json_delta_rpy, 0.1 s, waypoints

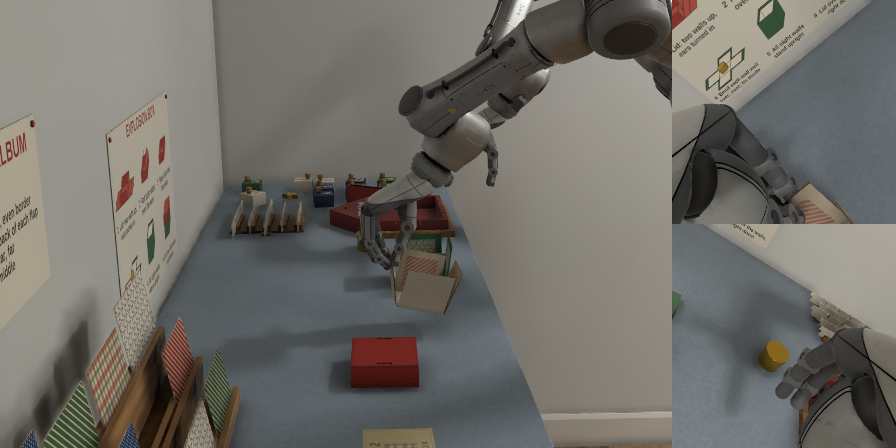R 517 -216 153, -1 0 -100, 97 -26 -1, 67, tips 12 9 134, 25 92 135, 7 92 135, -12 93 131. L 691 193 120, 0 0 -100, -100 6 0, 0, tips 17 -43 134, 24 -56 136, 6 -56 134, -12 -54 132. Base. Camera 744 1726 591, 2 -97 -26, -100 -1 -3

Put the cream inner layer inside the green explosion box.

{"right": {"position": {"x": -0.2, "y": -0.3, "z": 0.0}, "rotation": {"roll": 0.3, "pitch": 0.0, "yaw": -0.7}, "thumb": {"thumb_x": -0.1, "thumb_y": -0.1, "thumb_z": 0.0}, "index": {"index_x": 0.0, "index_y": -0.1, "index_z": 0.0}, "ring": {"ring_x": 0.0, "ring_y": 0.1, "ring_z": 0.0}}, "left": {"position": {"x": 0.2, "y": -20.0, "z": 50.0}, "rotation": {"roll": -0.1, "pitch": 0.2, "yaw": -0.1}, "grip": 0.01, "thumb": {"thumb_x": 1.7, "thumb_y": -20.4, "thumb_z": -8.6}, "index": {"index_x": -2.4, "index_y": 14.7, "index_z": -6.1}, "middle": {"middle_x": -0.2, "middle_y": 2.9, "middle_z": -1.7}, "ring": {"ring_x": 0.1, "ring_y": 3.0, "ring_z": -1.4}}, "base": {"forward": 0.4, "left": 0.0, "turn_left": 0.0}}
